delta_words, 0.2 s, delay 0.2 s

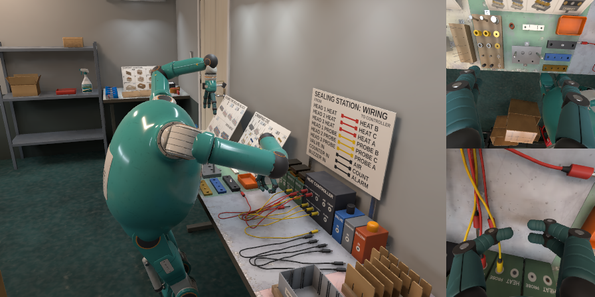R 207 696 1354, 5 99 -11, -50 12 86, 21, tips 0 -20 130, 12 18 131, -12 18 131. L -59 397 1692, 0 100 0, 31 0 -95, 126, tips 0 75 145, 12 -74 147, -12 -74 147. Base. Camera 733, 0 34 94, 100 -1 0

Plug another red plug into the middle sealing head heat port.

R right 14 down 24 near 24 tipaway 3 ccw 1 tipleft 1 close 1i500500500m500500500 L right 0 B500500500
